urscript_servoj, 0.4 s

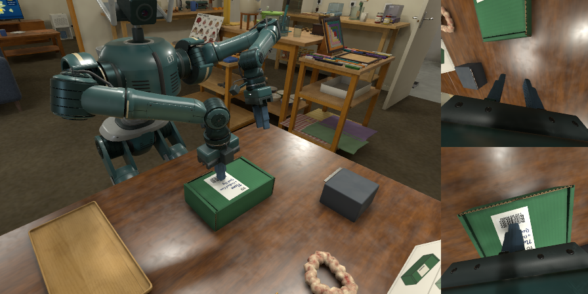R joints 105 19 -109 87 -70 71 65, 487 -31 837, -1 13 -99, 5 99 13, 0. L joints 125 51 -115 122 -91 71 -42, 450 190 912, 38 -3 -92, -85 37 -37, 38. Torso joints 257. Base. Camera 911 -438 1314, -61 58 -54, 68 73 2
servoj([1.8373, 0.3320, -1.9065, 1.5122, -1.2257, 1.2346, 1.1386]) # right
rq_move(255) # right
servoj([2.1732, 0.8901, -2.0144, 2.1321, -1.5940, 1.2330, -0.7360]) # left
rq_move(167) # left
set_torso([0.257])
set_base([0.000, 0.000, 0.0000])

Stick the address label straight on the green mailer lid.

servoj([1.8471, 0.3454, -1.9426, 1.5916, -1.2365, 1.1835, 1.1913]) # right
servoj([2.1663, 0.8899, -2.0172, 2.0941, -1.5709, 1.2433, -0.7967]) # left
rq_move(160) # left
